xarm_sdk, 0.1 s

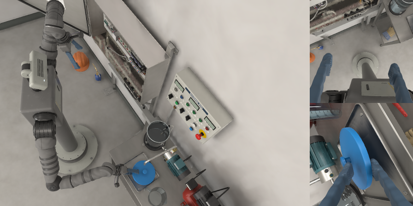R 552 -503 851, 76 -7 -65, -65 6 -76, 36. L 270 94 1436, 31 0 -95, -14 -99 -4, 124. Camera 393 -787 2525, 22 43 -88, 97 -19 15
right.set_servo_cartesian([552.0, -503.4, 851.0, -130.5, 0.1, -95.6])
right.set_gripper_position(250)
left.set_servo_cartesian([269.9, 94.1, 1436.2, -177.5, -17.6, -9.0])
left.set_gripper_position(850)

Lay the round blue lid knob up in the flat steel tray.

right.set_servo_cartesian([554.7, -504.0, 843.7, -142.1, 0.3, -95.7])
right.set_gripper_position(288)
